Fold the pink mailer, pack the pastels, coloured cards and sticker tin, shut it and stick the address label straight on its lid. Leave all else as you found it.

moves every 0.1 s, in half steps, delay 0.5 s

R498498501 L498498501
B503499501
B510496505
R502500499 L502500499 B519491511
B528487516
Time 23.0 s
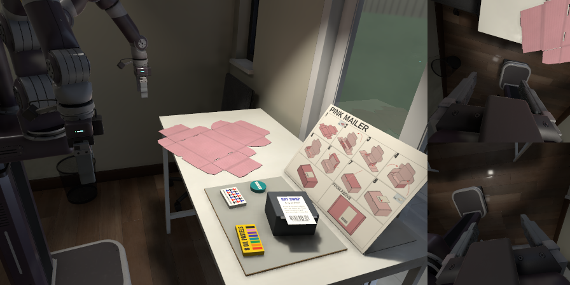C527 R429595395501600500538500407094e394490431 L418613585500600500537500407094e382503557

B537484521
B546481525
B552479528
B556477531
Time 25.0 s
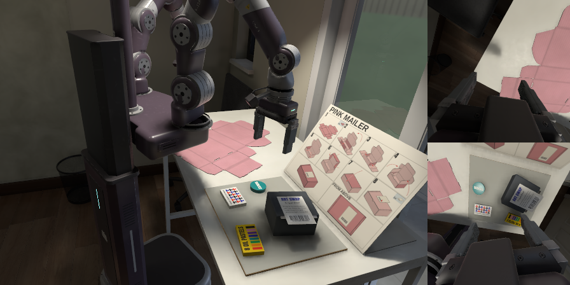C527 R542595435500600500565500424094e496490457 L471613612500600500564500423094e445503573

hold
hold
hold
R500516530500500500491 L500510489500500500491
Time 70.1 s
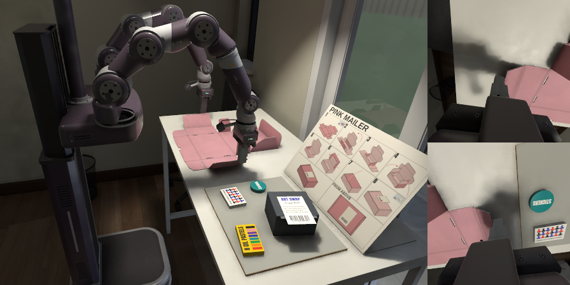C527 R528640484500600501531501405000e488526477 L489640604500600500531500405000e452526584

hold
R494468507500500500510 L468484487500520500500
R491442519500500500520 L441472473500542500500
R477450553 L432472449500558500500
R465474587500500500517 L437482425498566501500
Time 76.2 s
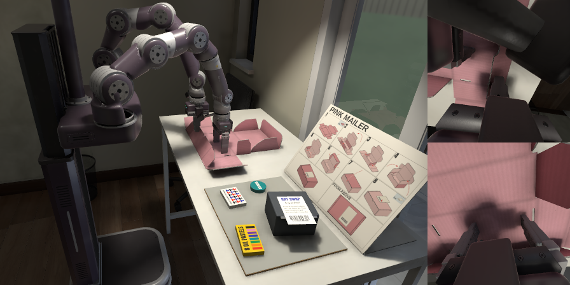C527 R509652535500600501531501405094e481537511 L484643552500600500405500469000e450524554

hold
hold
hold
hold
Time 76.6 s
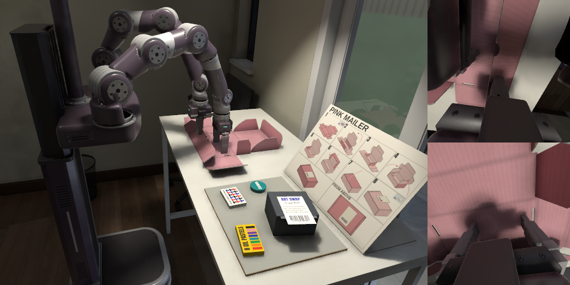C527 R509652535501600501531501405094e481537511 L486646553500600500405500469000e453528555

hold
hold
hold
hold
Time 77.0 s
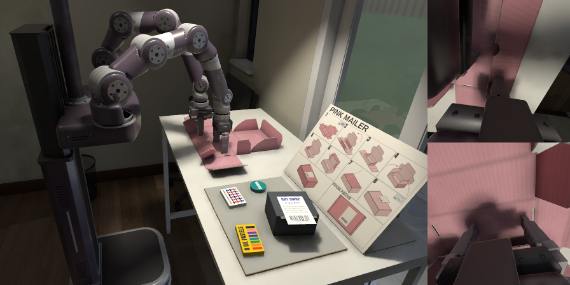C527 R509652535501600501531501405094e481538511 L487648553501600500405501469000e454530555

hold
hold
hold
hold
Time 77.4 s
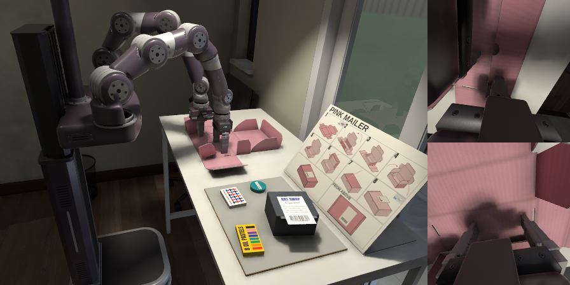C527 R509652535501600501531501405094e481537511 L488649553501600500405501469000e455531555

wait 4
L491488499501502502500
R496526495 L480460493501504502500
L465454489501504502500
L452462486
L440474482
L433486481500500500500
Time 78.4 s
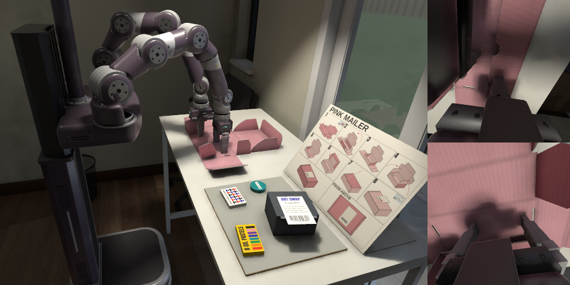C527 R509652535501600501531501405094e481537511 L487648553501600500405501469000e455531555

L430510495499500494500
L437532516499500487500
L449540537500500485500
L460538550501500482500
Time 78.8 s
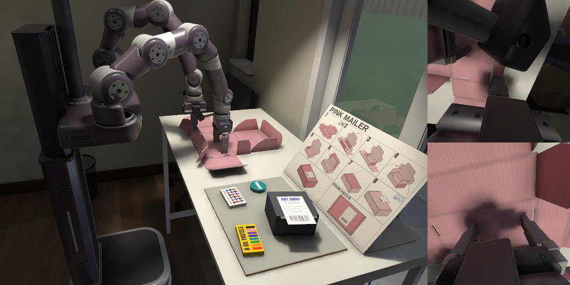C527 R509652535500600501531501405094e481537511 L479639551501600500404501471000e448522553

L472530551504500483500
L485520550505500487500
L499514544506500489500
L511510535505500491500
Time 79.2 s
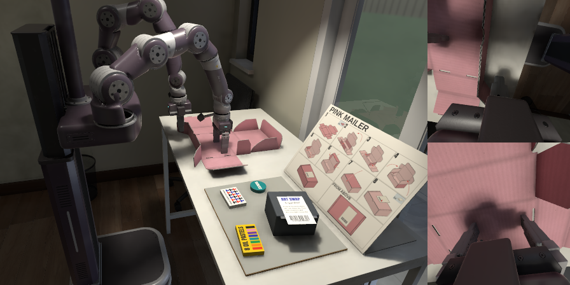C527 R509652535500600501531501405094e481537511 L465643552508600500405507471000e441519553

L516508528505500491500
L517506525505500491500
L523502529
L529498533504500498516
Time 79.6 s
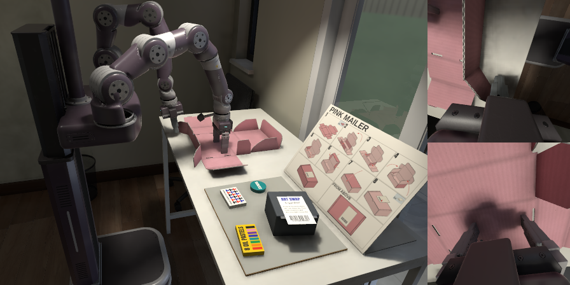C527 R509652535500600501531501405094e481537511 L459649562519598502406519471000e438524560

L532494528
L534492518503498501529
L535490507500498504500
Re505518507 L533488495498500510521e491502489
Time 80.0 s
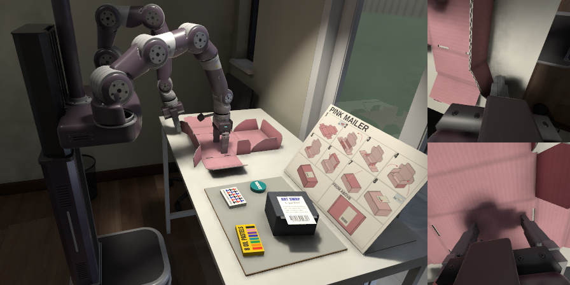C527 R509652535500600501531501405094e481537511 L462650569525597505407526472000e439526564

Re504518505 L527490486497500512500e518492492
L518492481496500515500
L515496478496500515500
L517496478497500514500
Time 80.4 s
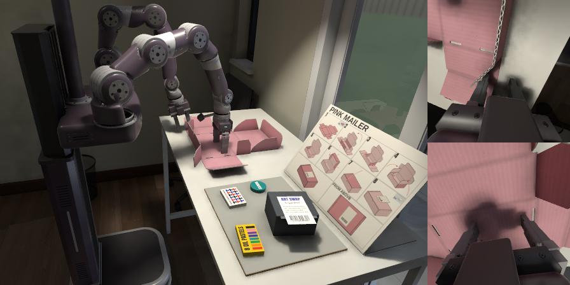C527 R509652535500600501531501405094e481537511 L469649574525597506407526472044e440526567

L511496480498500512500
Le554484505
Le588474512
Le589474514
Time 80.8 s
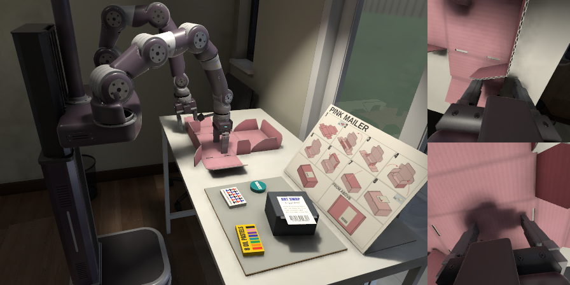C527 R509652535500600501531500405094e481537511 L474647571515599503405515471065e443525566

L502500499e591474515
L506500484498500505497
L514496457497500514500
L518494440498502516488
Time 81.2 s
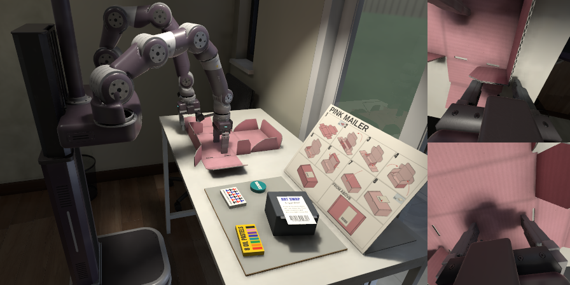C527 R509652535500600501531501405094e481537511 L475646567509600502405509471065e446525563

L515498439
L508500447499500503481
L502500458
L499500472497500499482
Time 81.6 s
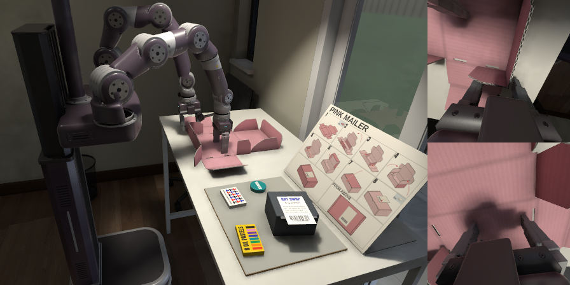C527 R509652535500600501531500405094e481537511 L476646565506600501405506471061e446525563

L496500486
L498500494498500501493
L500500496501500502493
L500500496501502502493
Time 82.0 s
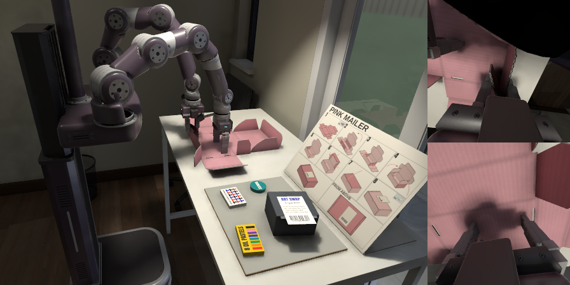C527 R509652535500600501531500405094e481537511 L478646553500600501404500471031e449526555

hold
L506496498500502500510
L516490502
R497522497 L520478507
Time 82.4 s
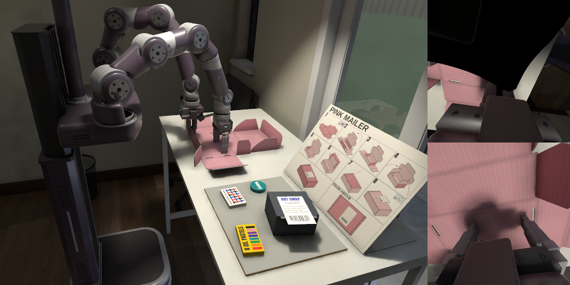C527 R509652535500600501531500405094e481537511 L477646551501600500404501471014e449525553

R497514497 L517464510
R496508495 L510454509
L506450508
R493486490498490501500 L504458505500488500504
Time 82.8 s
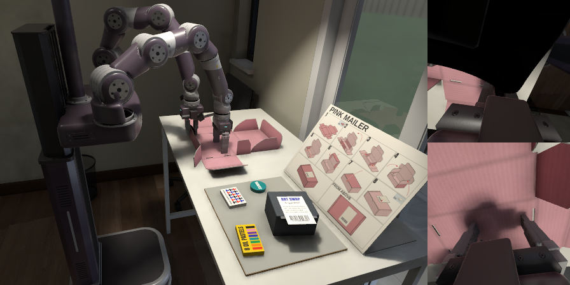C527 R509652535500600501531500405094e481537511 L478645550501600500404501471024e449525553

R493442479498470501500 L508474499500462496500
R494410461500452500472 L508490494499440492503
R484418437500438500500 L508496494499434492500
R474440424500432500460 L510496493499434492504
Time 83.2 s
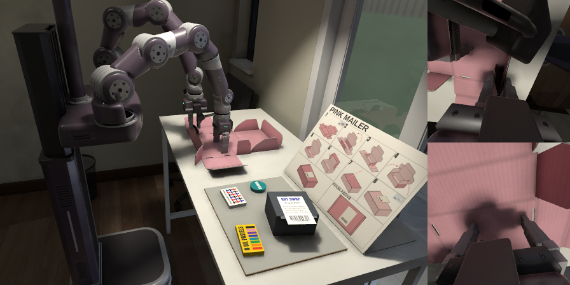C527 R509652535500600501531501405094e481537511 L481637552501600500404501471024e446521554

R465456424498430501484 L512498493498434490500
R451468427498430501480 L511500495498434490506
R434480437498430501500 L511504495496434491500
R417490444498430501484 L511506495495434489508
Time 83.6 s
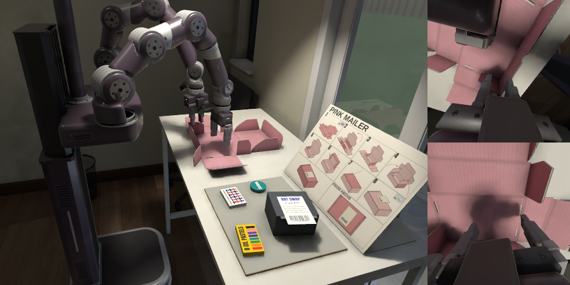C527 R508640529500600501555500416079e478527507 L483633552504600500418504442032e443517554

R413494448498432501500 L509510496494436487500
R420510451499434503490 L509514496493436488512
R437544460499438503500 L509524496493434488500
R460572474498448501494e527556517 L509542496493444490514e544520490
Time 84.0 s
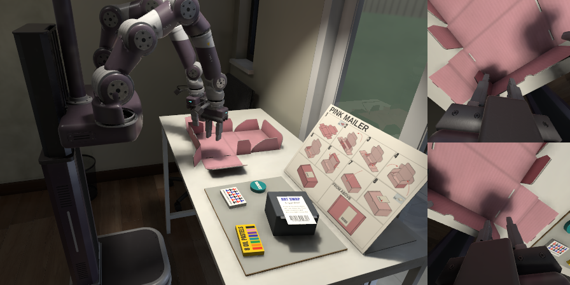C527 R499631513501600501589500455034e472514496 L486632551510599502456507410042e443517553

R481588486498462501500e535578520 L506566498495464493500e573528488
R494576496500478500500 L501570497497482497500
R497538499 L500546500
R496506500499498498500 L496520500
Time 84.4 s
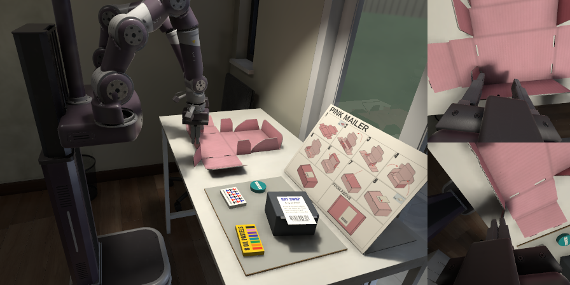C527 R482633503501600501600499504006e466508492 L488635550517598504505504400062e443519551

L494510501
R497498499 L498508501
L500506500
L500506500
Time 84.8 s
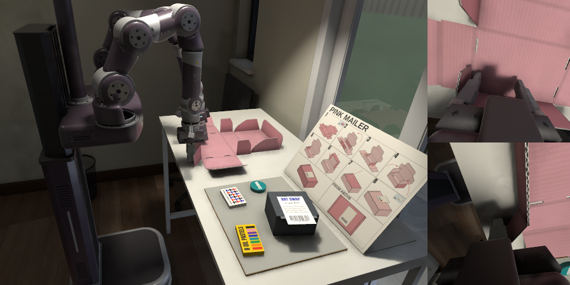C527 R479649500499600500596501528000e473522496 L490649549519598506529500404076e452527549

L498506501
Re508500503
hold
hold
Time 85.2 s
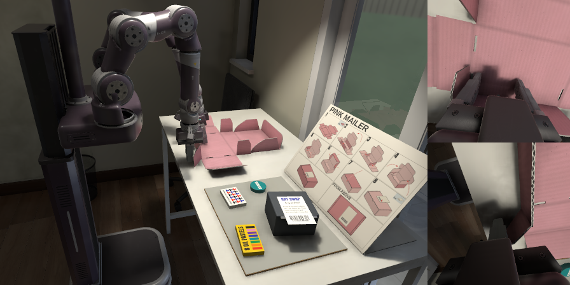C527 R479649500500600500596500529000e471523495 L490651549520598506528500404076e452531549

hold
hold
R519504489e526506495 L498512501
R541510478500502500500 L496522500
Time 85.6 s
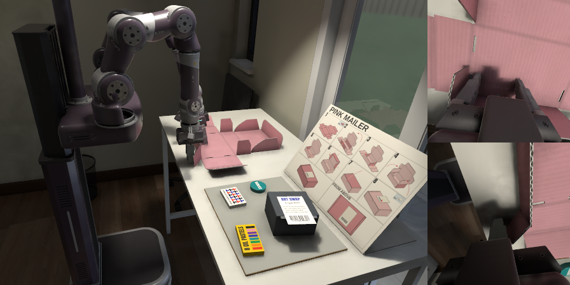C527 R479649500500600500596500529000e470523494 L490652549520598506528500404076e452532550

R548508479
R549502488500500500516 L496524502
R544494496
R537490504500500500529
R530488515
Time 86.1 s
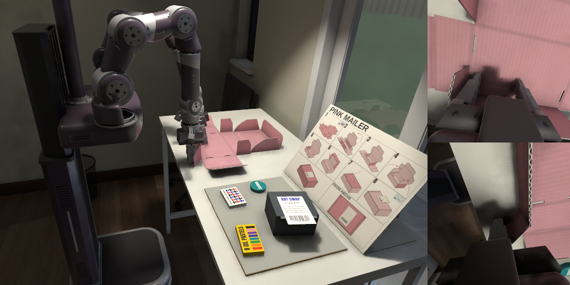C527 R480650499500600500596500528000e473523494 L490652549520598506528500404076e452532550

R524486525500500500521
R512486538
R501486552
R490488563
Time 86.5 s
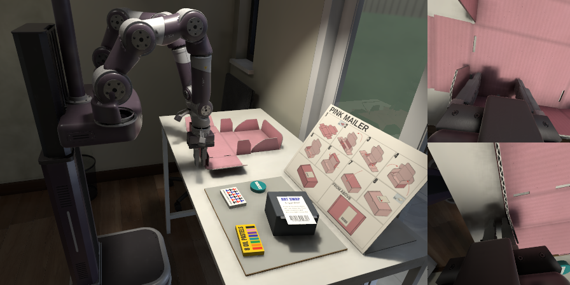C527 R490650496500600500596500528016e480525491 L490652549520598506528500404076e452532550

R484490568502500499486
R477496562
R475498554500500500480
R478500540
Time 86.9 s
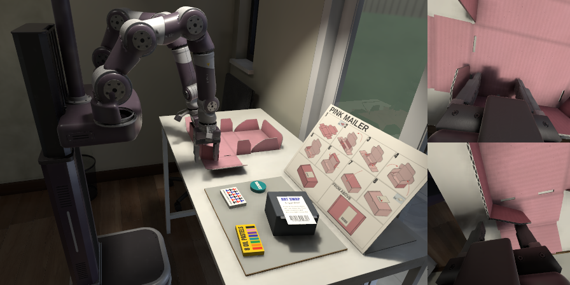C527 R495648501500600500596500528064e479524493 L490652549520598506528500404076e452532550

R481500528500500500481
R486500513
R494498507503500501492
R496498506501500502493
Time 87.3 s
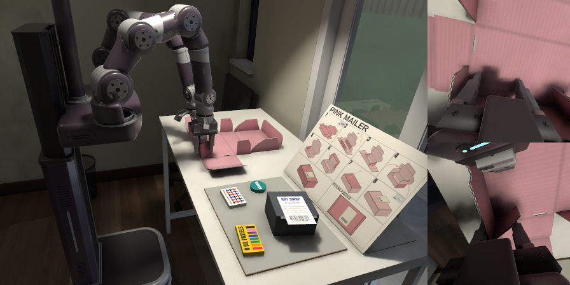C527 R491646514500600500596500528050e474523502 L490652549520598506528500404076e452532550

R496498506500498500493
hold
R499498507501498502510
R508490508
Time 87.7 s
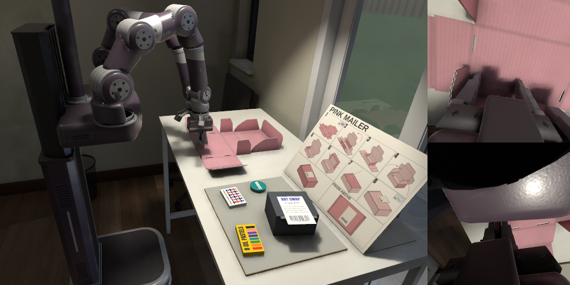C527 R487646520501600499596500528015e471523506 L490652549520598506528500404076e452532550

R517482508499498503503
R521470504
R517458499500500500500
R514450496
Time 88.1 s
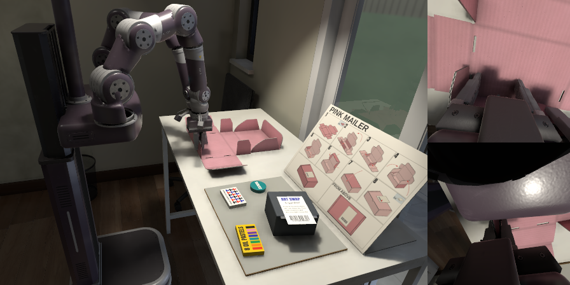C527 R487646520501600500596499527014e471523506 L490652549520598506528500404076e452532550

R515448494500506500500 L496524502501500502500
R536456489498532501500
R563468484496560502503
R575484487496572502500
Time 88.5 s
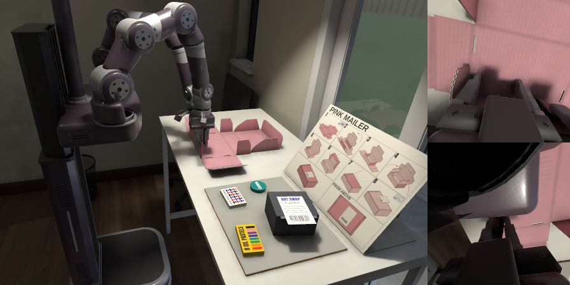C527 R489643521500600500596500528026e471521505 L490652549520598506528500404076e452532550

R578496495496574502500
R578506504496574502500
R578514510496574500503
R577518513496574500500
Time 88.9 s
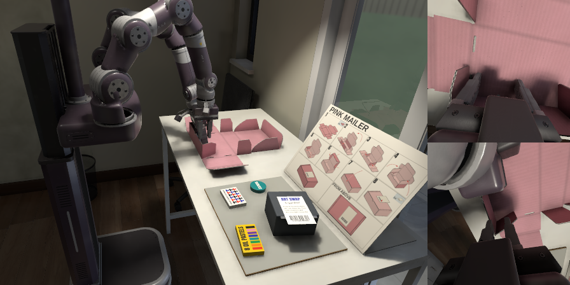C527 R494632520500600500598500518026e468514500 L490652549521598506529500404076e452532550

R577518513496572500500
R580518514497574499500
R577518513497572499500
R566514511497560499500
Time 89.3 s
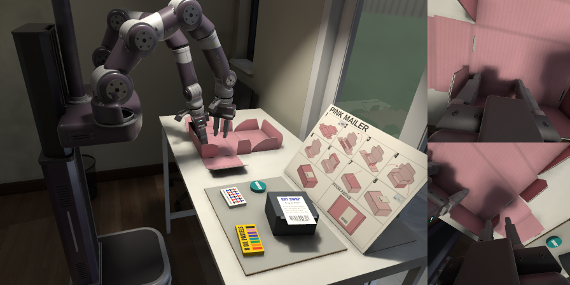C527 R510631518497600498593502464029e476519497 L490652549520598506529500404076e452532550

R550512509497548499503
R527508506499526498500
hold
R501500502
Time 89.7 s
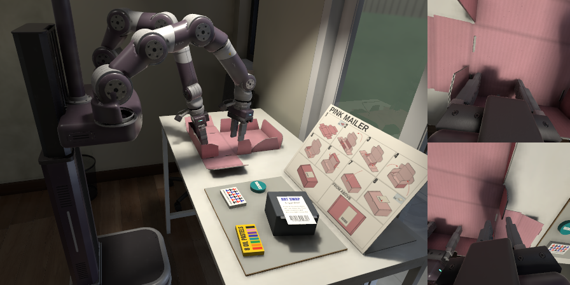C527 R527634521494600497560501420032e486531498 L490652549520598506529500404076e452532549

R500500500500500500500
R500500500
hold
hold
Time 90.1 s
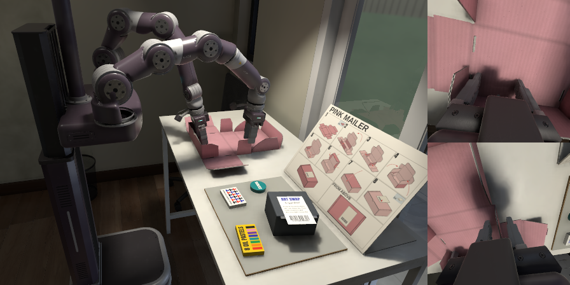C527 R538637523493600498528500404035e491541499 L490652549520598506529500404076e452532549

hold
R501500502
R502500504
hold
